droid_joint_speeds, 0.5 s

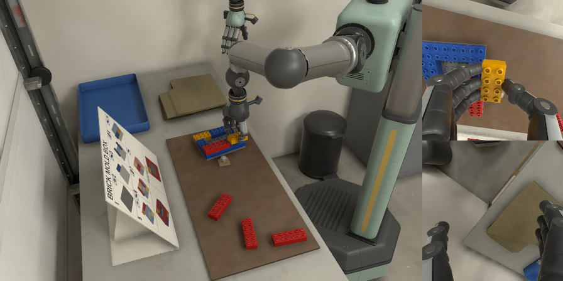R joints 127 -1 -120 78 -69 42 77, 559 23 234, 0 0 -100, 0 100 0, 126, tips 0 -75 145, 23 74 147, 0 74 147, -23 74 147. L joints -14 109 7 133 -72 7 104, 350 407 95, 0 1 -100, -83 56 0, 25, tips 0 21 144, 23 -21 147, 0 -22 146, -23 -22 146. Torso joints 672. Base. Camera -159 1326 938, 43 -64 -64, -85 -52 -6

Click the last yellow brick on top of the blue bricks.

[0.00, 0.00, 0.00, 0.00, 0.00, 0.00, 0.00, 0.00, 0.000, 0.000, 0.000, 0.000, 0.000, 0.000, 0.000, 0.000, 0.000, 0.000, 0.000, 0.000, -0.36, 0.23, 0.22, -0.01, 0.25, -0.01, 0.19, 0.92, 0.000, 0.000, 0.000, 0.000, 0.000, 0.000, 0.000, 0.000, 0.000, 0.000, 0.000, 0.000, -0.001, 0.000, 0.000, 0.000]
